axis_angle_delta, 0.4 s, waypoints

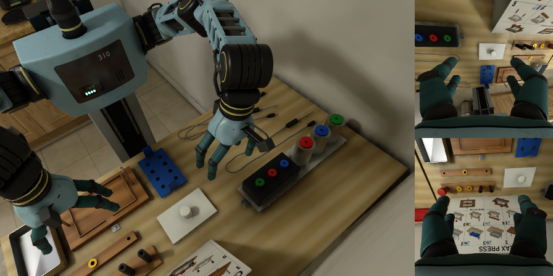R 538 -186 316, 0 0 -100, 0 100 0, 112, tips 19 -66 131, 19 66 131, -19 66 131, -19 -66 131. L 591 119 304, -1 -20 -98, 8 -98 19, 90, tips 19 53 131, 19 -53 131, -19 -53 131, -19 53 131. Base. Camera 834 -44 776, -53 27 -81, 56 82 -9

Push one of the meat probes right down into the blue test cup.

right position: 0.0 0.1 0.0; rotation: -0.96 -0.29 -0.05 0.1
left position: 1.9 2.9 -1.2; rotation: -0.84 0.00 0.54 35.3; gripper: 5.5; thumb: 0.0 -2.0 0.0; index: 0.0 1.8 0.0; middle: 0.0 1.8 0.0; ring: 0.0 -1.8 0.0
base: 0.0 0.0 0.0
